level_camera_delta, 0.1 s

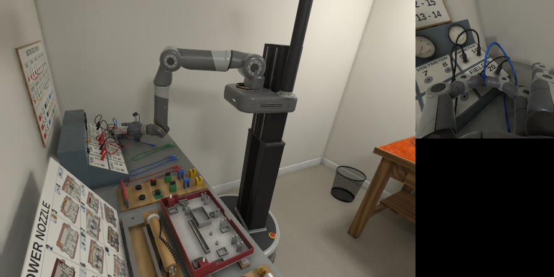R -509 536 1176, -98 14 12, 16 30 94, 4, tips 0 -16 159, 30 105 172, 0 11 161, -30 95 176. Base. Camera 609, 3 43 90, 100 -6 0

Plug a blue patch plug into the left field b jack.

R498506499500500499496t500519488m500471479r500501500 B500500500
